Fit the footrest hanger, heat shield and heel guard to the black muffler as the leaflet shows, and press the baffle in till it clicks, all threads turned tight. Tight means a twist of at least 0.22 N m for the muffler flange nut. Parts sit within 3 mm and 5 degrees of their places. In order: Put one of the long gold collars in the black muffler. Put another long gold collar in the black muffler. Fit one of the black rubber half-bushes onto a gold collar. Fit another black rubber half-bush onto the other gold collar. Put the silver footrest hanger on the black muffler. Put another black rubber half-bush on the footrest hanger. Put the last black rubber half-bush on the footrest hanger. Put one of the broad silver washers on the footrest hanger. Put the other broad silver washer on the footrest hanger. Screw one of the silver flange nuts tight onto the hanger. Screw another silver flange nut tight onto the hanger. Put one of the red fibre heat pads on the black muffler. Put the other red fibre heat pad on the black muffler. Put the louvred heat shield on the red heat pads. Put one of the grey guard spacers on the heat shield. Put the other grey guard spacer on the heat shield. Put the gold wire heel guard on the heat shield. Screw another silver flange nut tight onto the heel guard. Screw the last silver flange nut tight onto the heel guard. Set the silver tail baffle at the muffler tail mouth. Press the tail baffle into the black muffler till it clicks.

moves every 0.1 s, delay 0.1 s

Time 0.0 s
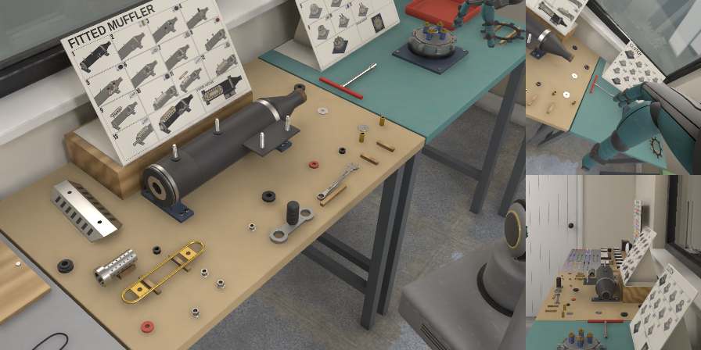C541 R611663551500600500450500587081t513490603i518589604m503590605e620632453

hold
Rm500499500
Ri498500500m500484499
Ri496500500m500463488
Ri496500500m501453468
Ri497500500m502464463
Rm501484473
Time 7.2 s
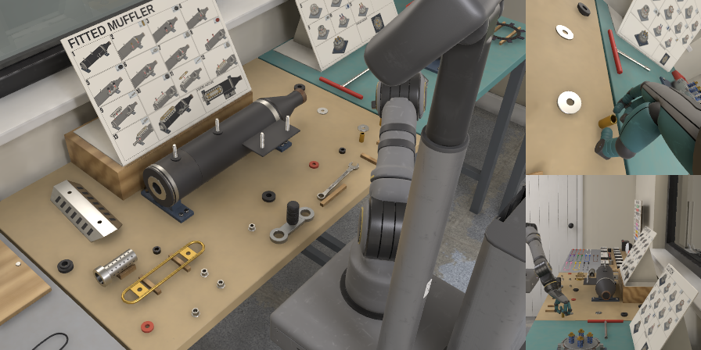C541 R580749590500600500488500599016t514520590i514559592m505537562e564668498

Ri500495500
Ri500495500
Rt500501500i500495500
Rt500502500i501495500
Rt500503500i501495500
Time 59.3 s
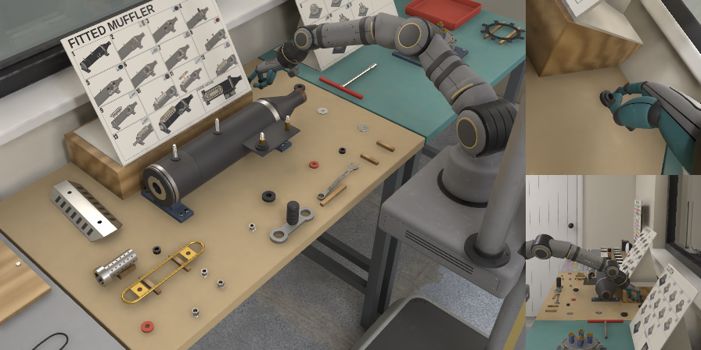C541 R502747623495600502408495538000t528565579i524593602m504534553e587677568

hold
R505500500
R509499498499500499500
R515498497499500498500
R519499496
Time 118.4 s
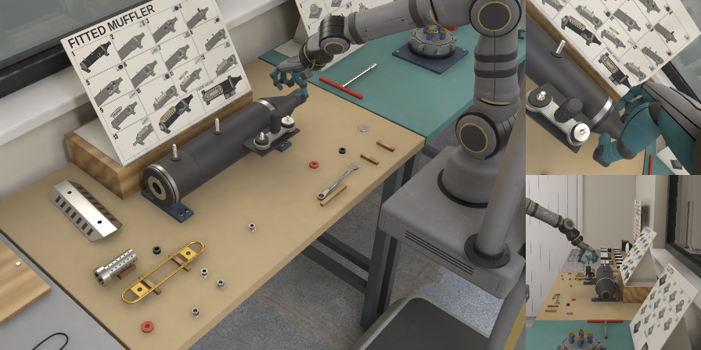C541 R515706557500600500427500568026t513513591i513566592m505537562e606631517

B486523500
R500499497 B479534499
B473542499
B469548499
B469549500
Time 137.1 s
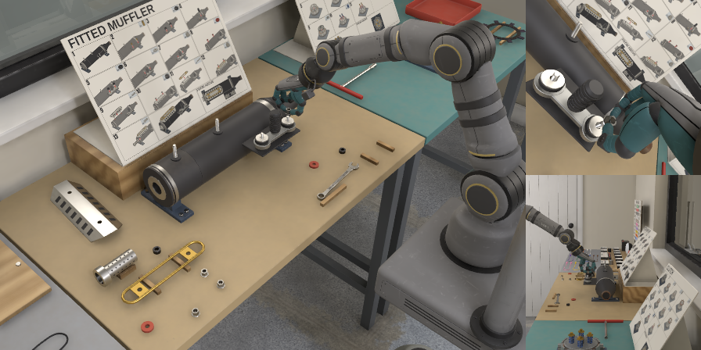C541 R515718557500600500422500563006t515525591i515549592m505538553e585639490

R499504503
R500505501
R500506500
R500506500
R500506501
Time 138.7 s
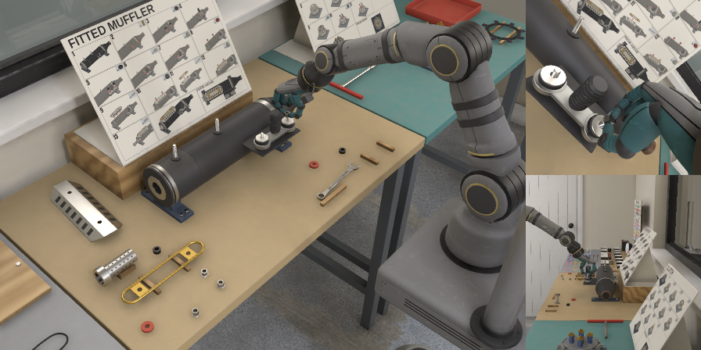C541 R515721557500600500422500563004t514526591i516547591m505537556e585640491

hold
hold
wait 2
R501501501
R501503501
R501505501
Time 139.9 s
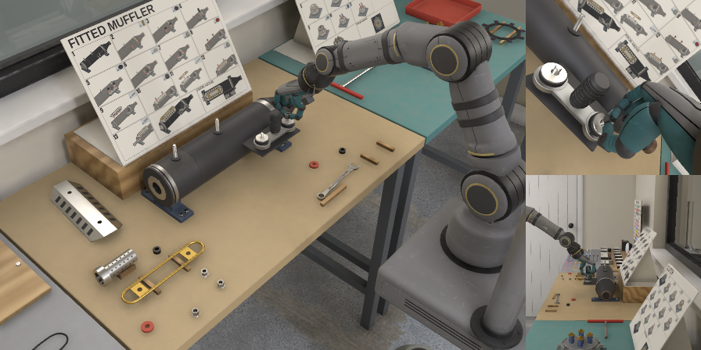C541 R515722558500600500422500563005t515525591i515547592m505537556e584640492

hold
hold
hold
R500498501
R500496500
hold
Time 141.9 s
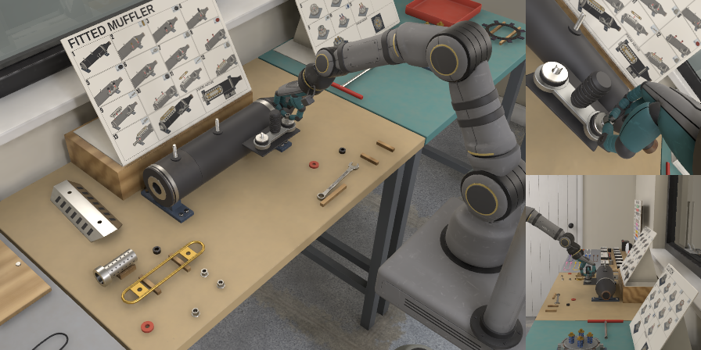C541 R515723557500600500422500563004t515525591i515547592m505537556e584640492

R501501497t500499500i500501500
R501501499t500498500i500501500
R503501507t500497500i500502500
R504501514t500497500i500502500
R502501510i499503500
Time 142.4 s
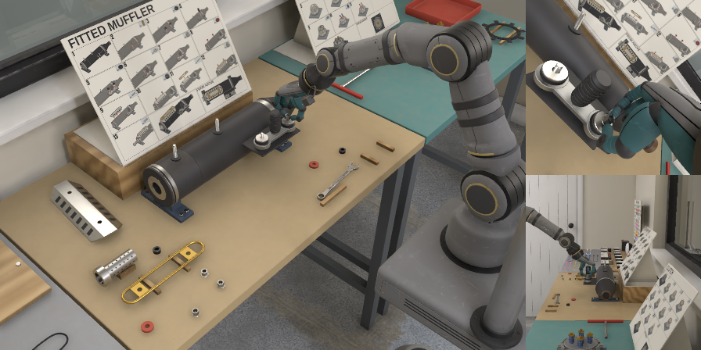C541 R516723558500600500422500563008t515523591i515549591m505538556e585640492

R496500500t500501500i499504500m500499502
R490499492t500502500m500499504
R488499490m500500505
R486500490t501502499m500500504
R485501489
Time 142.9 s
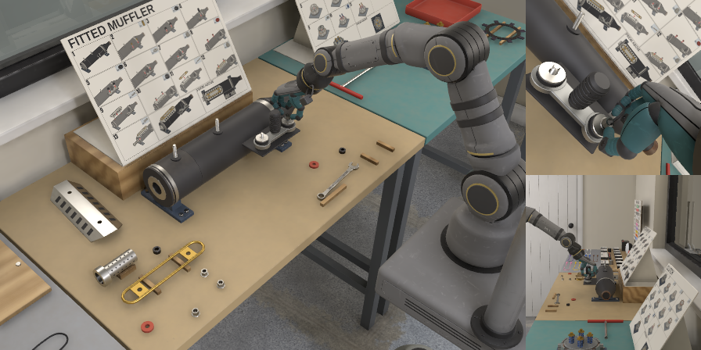C541 R514723558500600500422500563010t510523592i515554591m506537560e584641493

R493501486t506504498
R503502486t507505497
R514500495t502502499
R515499503
R513499510t499499500m500500501
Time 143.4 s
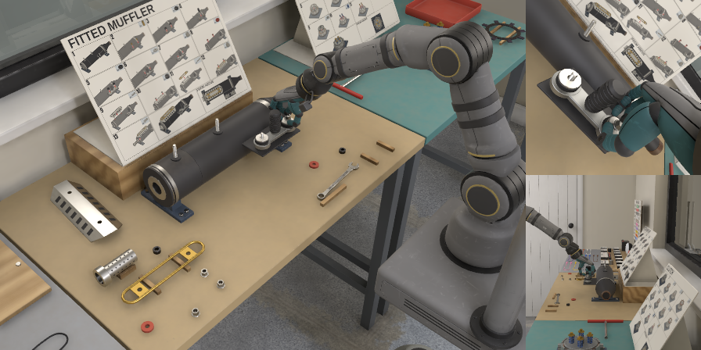C541 R514723553500600501422500563007t516526590i515554591m506537561e584639490

R513500511t499499500
R517500513
R515500512
R502501513i501495499
R489500514i500498500
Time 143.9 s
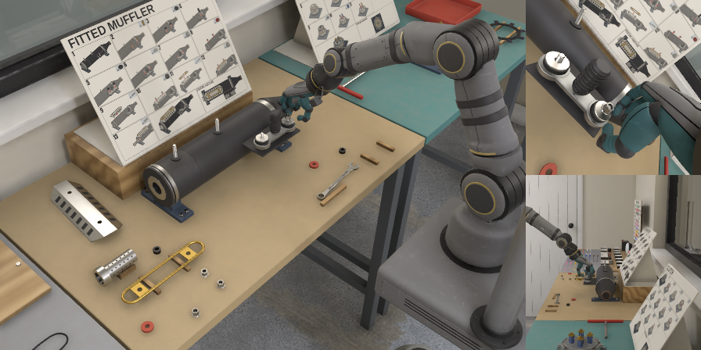C541 R520723558500600500422500563008t515525590i515554592m506537562e587639491

R484500508i500499500
R486500498i500501500
R489499491
R489500488
R486500488t502500501
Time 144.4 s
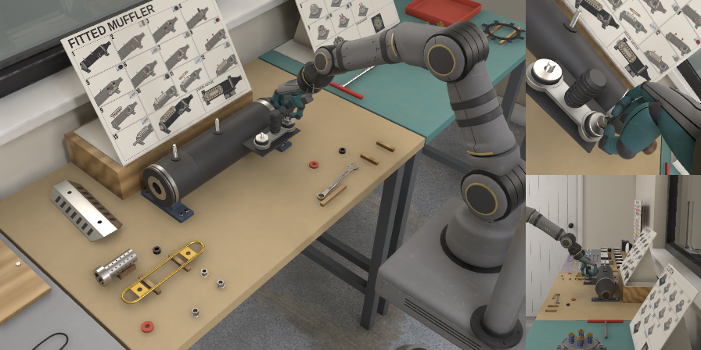C541 R515723559500600500422500563008t512525590i515554592m506537562e584641493

R486501486t505500501
R494501483t508501500
R503502481
R507502489t512503499
R512501503t504501499
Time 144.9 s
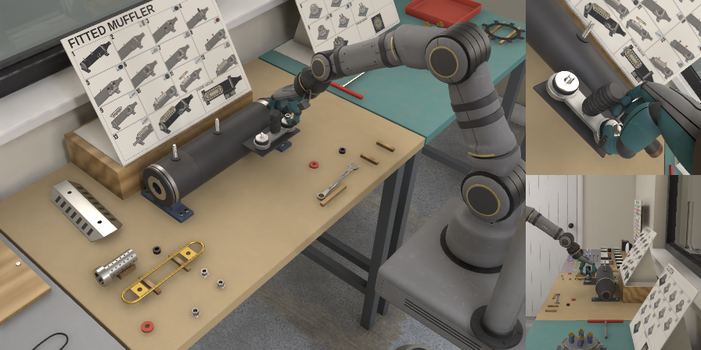C541 R513723553500600500422500563008t514525591i515554592m506537562e584640490

R513500510t500501500
R514500511t498500500
R517500512
R515500511i500496499
R503500513i500495499
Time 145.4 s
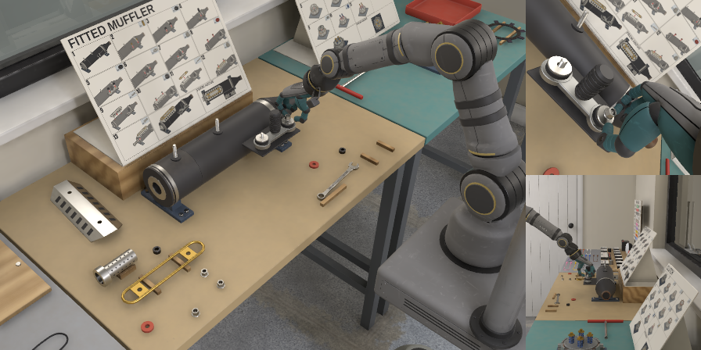C541 R519723557500600500422500563008t515525590i515556592m506537562e587639491

R489500514i500498500
R484500508
R486500498i500501500
R489499491
R488500488
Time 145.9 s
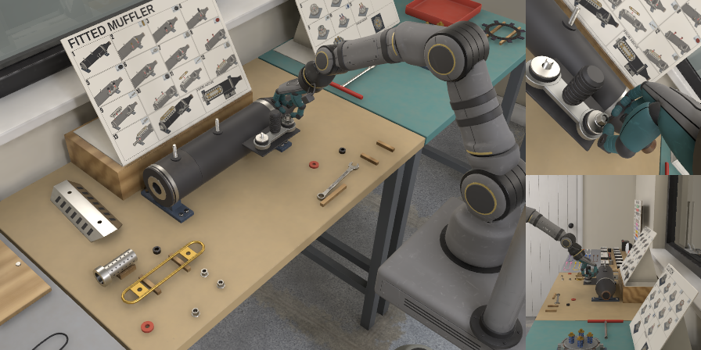C541 R515723560500600500422500563008t513525590i515554592m506537562e584641494

R486500487
R485501485t507500500
R493501482t509501500
R502502480t514502499
R506502487t517503498
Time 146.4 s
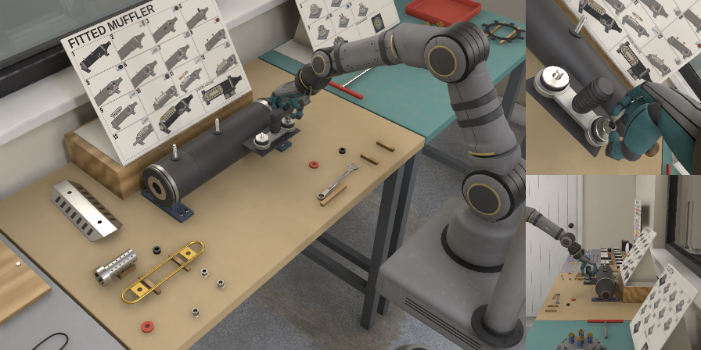C541 R513723555500600500422500563010t508523592i515554592m506537562e583641492

R512501502t505502499
R514499510t499500500
R514500511t497499501
R517500512t497499500
R515500512i500496499
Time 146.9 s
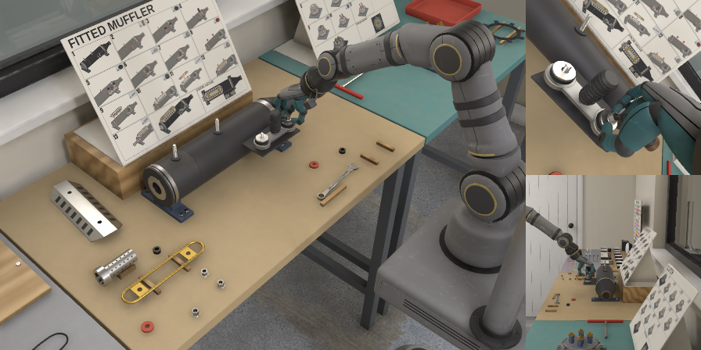C541 R517723556500600501422499563010t516525591i515558593m506537562e586639491

R502500513t499500500i500495499
R489500514i500498499
R484501508
R486500498
R489499491i500501500
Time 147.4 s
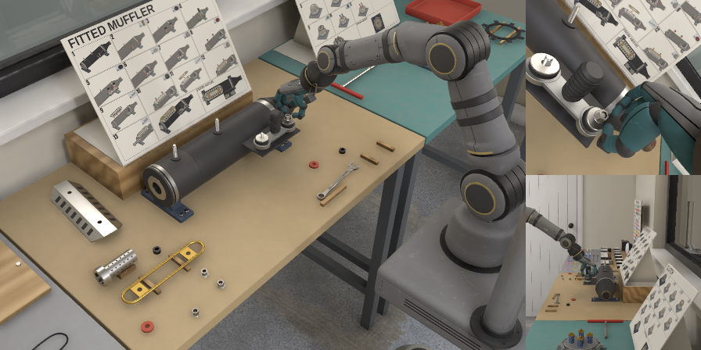C541 R516723560500600500422500563008t515525591i515553591m506537562e585641494

R489499488
R486500487
R484500486t507501499
Rt509503498
R489501493t511504497
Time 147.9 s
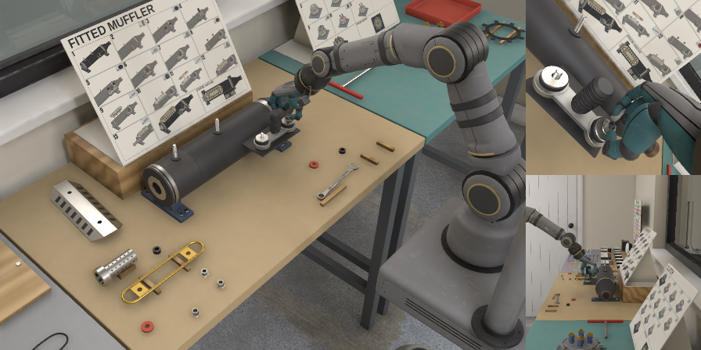C541 R513723557500600500422500563012t507521593i515554591m506537562e583641492

Rt510506496
Rt502502499
Rt498500500
Rt497499501
hold
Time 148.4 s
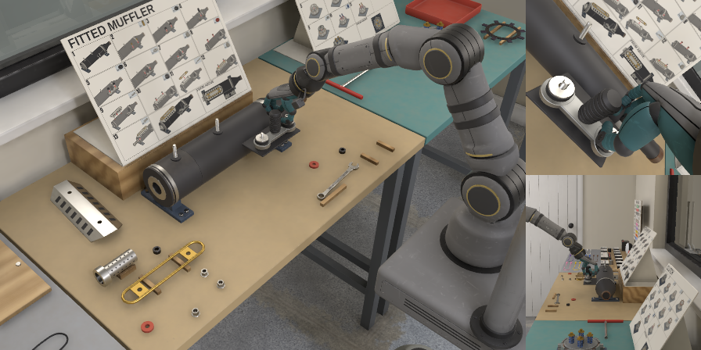C541 R510723555500600500422500563007t516526590i515554591m506537562e582641491

R504500497
R511500492t499500500
R516500492
R515500500
R513500507499500500500
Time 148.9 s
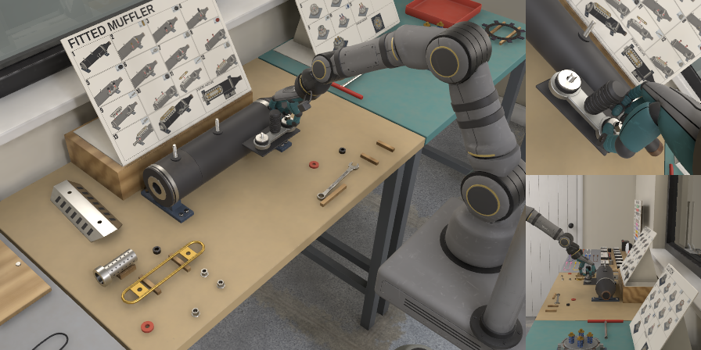C541 R514723553500600501422500563008t515525590i515554591m506537562e584640490

R513500511
R514500511
R516501511i500498500
R509501512i500496500
R495501514
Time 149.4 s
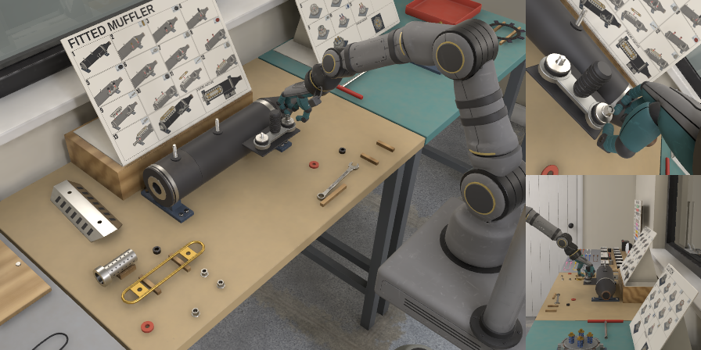C541 R519723557500600500422500563008t515525590i515555591m506537562e587639492

R485500512i500499500
R485500503
R488500494
R489500489
R488500488
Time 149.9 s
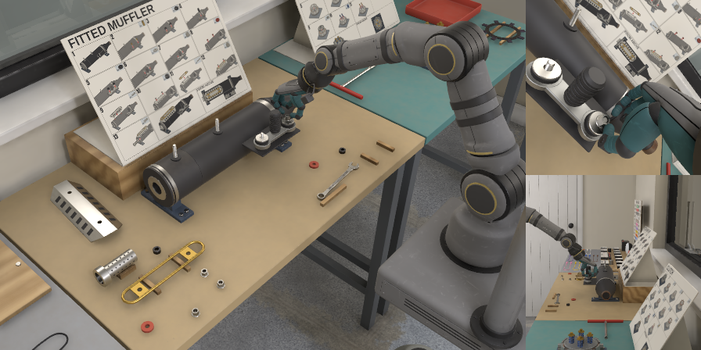C541 R515723559500600500422500563008t512525590i515553592m506537562e584641494

R485500487t504500501
R489501484t507500501
R498501481t510501500
R505502483t513502499
R511501497t510503498
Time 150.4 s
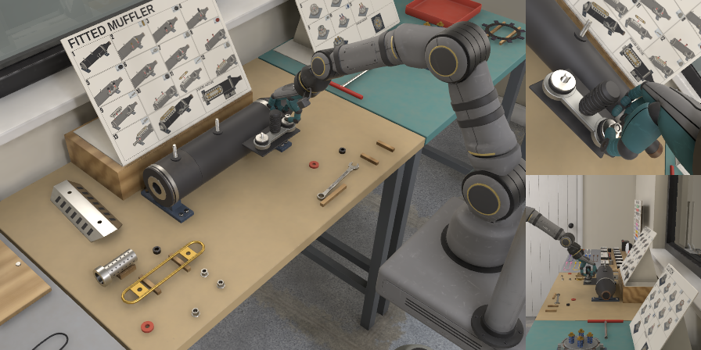C541 R512723554500600500422500562009t513524591i515553592m506537562e583640491

R514500507t502501500
R514499511t498500500
R514500510
R517501512
R510502513
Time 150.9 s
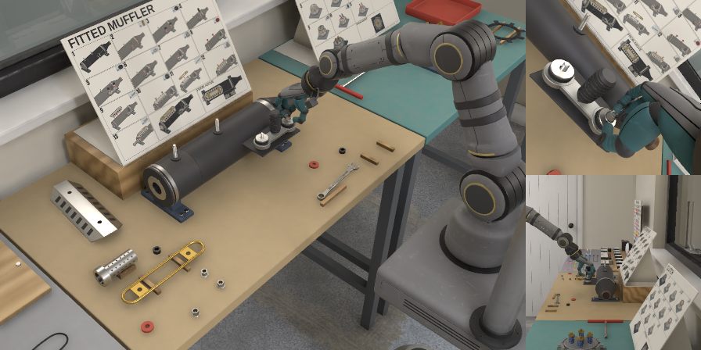C541 R518723556500600500422500563009t515525590i515557592m506537562e586639491

R496501515i500497499
R485500512i500499500
R485500503
R487500494
R489499489
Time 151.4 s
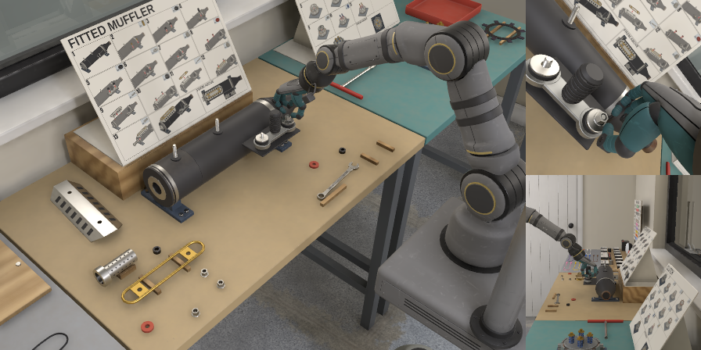C541 R515724560500600500422500563008t514525590i515553592m506537562e585641494

R488500488
R486500487
R489501484t507501500
R498501481
R505502485t511503499
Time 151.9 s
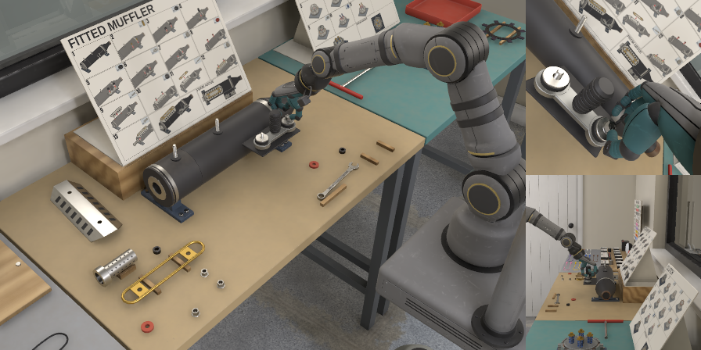C541 R512723556500600499422500563010t509523592i515553592m506537562e583641492

R512500499
R514499508t500501500
R514499511t499500500
R514500510
R517501512t499499500
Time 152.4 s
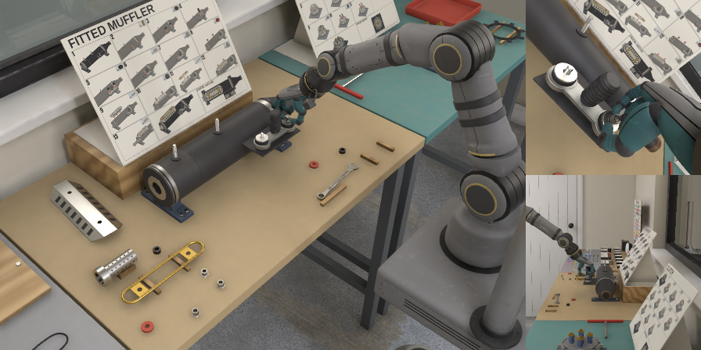C541 R516723555500600500422500562008t515526591i515556592m506537562e586639491

R510501512
R496501515i500497499
R485500512i500499500
R485500503
R487500494
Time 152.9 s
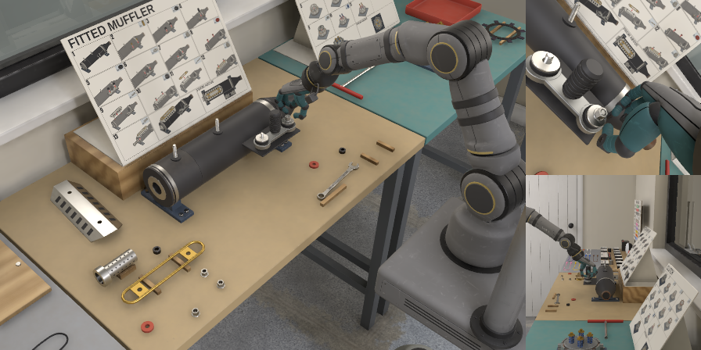C541 R516724561500600500422500563008t515525591i515553592m506537562e585641494

R489500489
R488500488
R486500487t504501500i500501500
R489500485t507501500
R498501482t509503499
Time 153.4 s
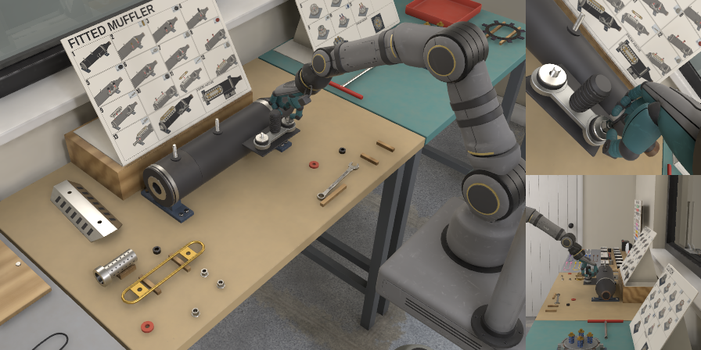C541 R513723557500600500422500563010t506522592i515554592m506537562e583641493

R506502487t510504498
R513500499t503502499
R514499507t499500500
R513499511
R514500510
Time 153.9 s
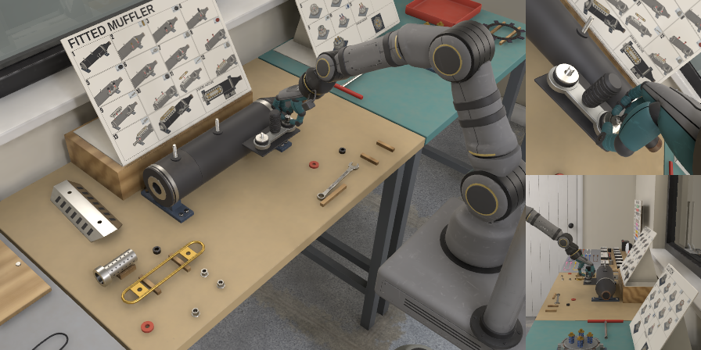C541 R515723554500600500422500563008t516526590i515555592m506537562e585639490

R516501511i500497499
R508501507
R493501501i500496499
R484500498i500499500
R487500498
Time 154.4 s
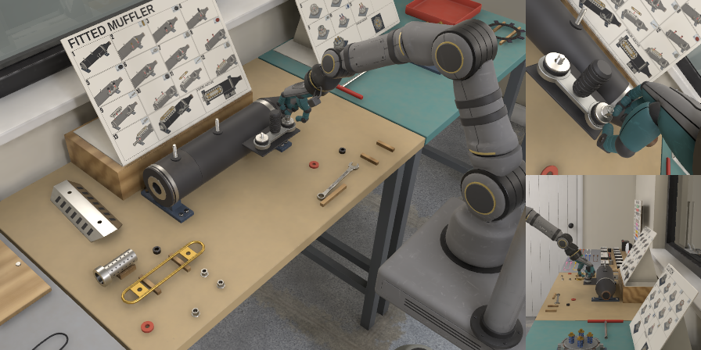C541 R517724557500600500422500563007t515525591i515553591m506537562e587639492

Ri500501500
hold
hold
R503499509
R505499515
R502500511
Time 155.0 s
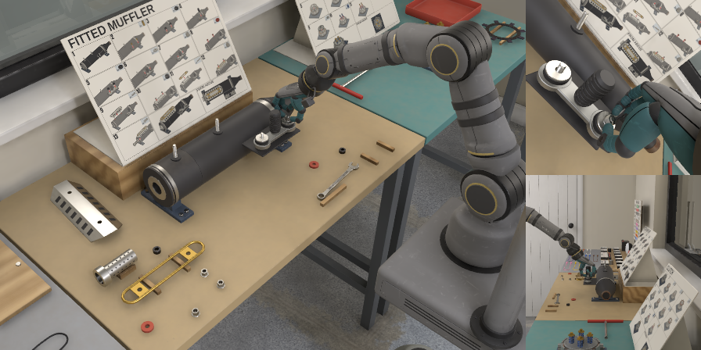C541 R515724557500600500422500563008t515525591i515554591m506537562e585640493

R496500500
R490500492
R488499489
R486499489
R486500489
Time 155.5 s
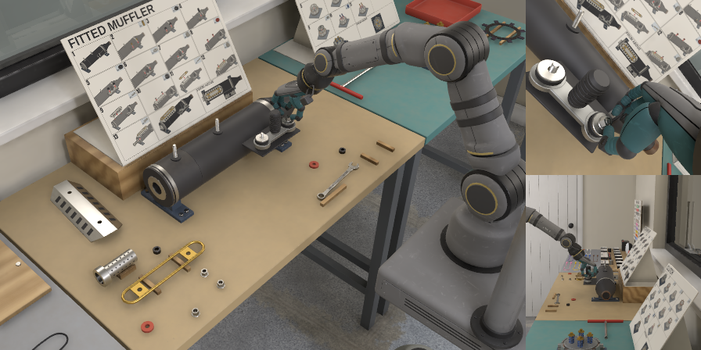C541 R514723558500600500422500563009t512523591i515554591m506537562e584641493

R494501487t505503498
R506501488
R514500495t501501499
R514499503
R513500509t499500500
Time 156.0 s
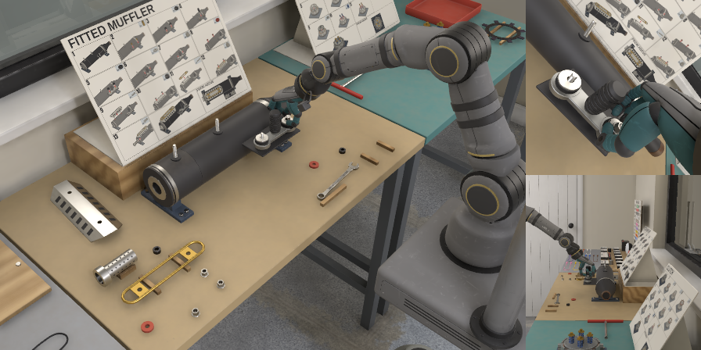C541 R514724553500600500422500563008t516525590i515554591m506537562e584639490

R513500510
R515500511
R514500512i500496499
R503500514
R490500514
